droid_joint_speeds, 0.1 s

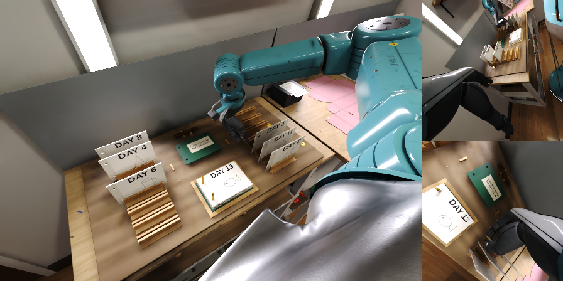R joints 106 72 -114 116 75 -87 48, 353 -400 954, -62 -19 -76, 79 -20 -58, 13, tips 16 33 124, 22 61 125, 5 61 125. L joints 60 95 -52 124 114 -59 -36, 361 330 1055, 0 0 -100, -49 87 0, 96, tips 15 12 123, 21 -106 124, 4 -106 125. Torso joints 335. Base. Head -42 48. Camera 117 -54 1389, 50 -45 -74, -67 -74 0

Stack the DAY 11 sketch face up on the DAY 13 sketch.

[0.17, 1.22, 0.14, 0.68, -0.71, 0.17, -0.45, 0.86, 0.000, 0.000, 0.000, 0.000, 0.000, 0.000, 0.000, 0.000, 0.000, 0.00, 0.01, 0.00, 0.03, 0.00, 0.01, 0.02, 0.00, 0.000, 0.000, 0.000, 0.000, 0.000, 0.000, 0.000, 0.000, 0.000, 0.000, 0.000, 0.000, 0.00, 0.00, 0.00]
